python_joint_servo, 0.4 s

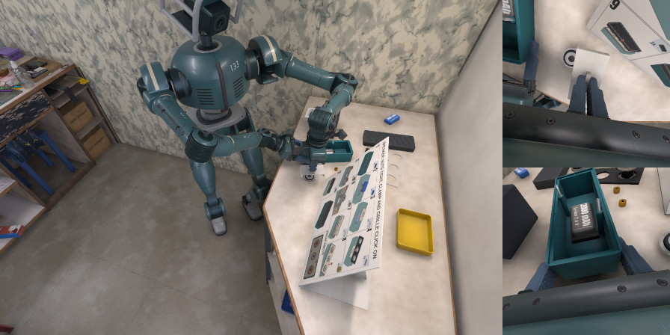R joints 80 -11 -121 97 -2 -43 -79, 328 268 18, 36 81 -46, 91 -41 0, 80. L joints 74 43 -70 102 81 -101 -59, 463 198 102, -1 0 -100, 91 -41 -1, 5. Torso joints 340. Base. Camera 987 -227 830, -63 23 -74, 40 91 -6
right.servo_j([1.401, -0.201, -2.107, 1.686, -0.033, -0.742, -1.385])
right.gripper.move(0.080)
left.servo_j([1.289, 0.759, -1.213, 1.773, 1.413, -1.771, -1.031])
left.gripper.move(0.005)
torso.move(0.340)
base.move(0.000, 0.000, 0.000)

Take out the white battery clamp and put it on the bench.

right.servo_j([1.395, -0.197, -2.107, 1.684, -0.045, -0.741, -1.382])
right.gripper.move(0.070)
left.servo_j([1.310, 0.435, -1.268, 1.410, 1.312, -1.714, -1.074])
left.gripper.move(0.000)
